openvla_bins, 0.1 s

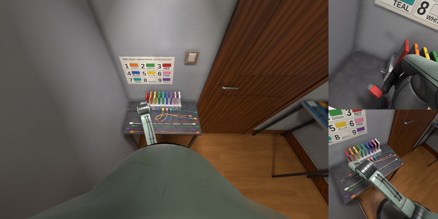R -186 37 906, -25 58 77, 10 -78 62, 2, tips 22 41 129, 24 69 131, 8 54 77, -14 52 68. Base. Camera 1644, 0 -58 -82

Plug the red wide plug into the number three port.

133 127 129 128 136 141 0 128 128 128 128 128 128 128 128 128 128 128 128 128 128 128
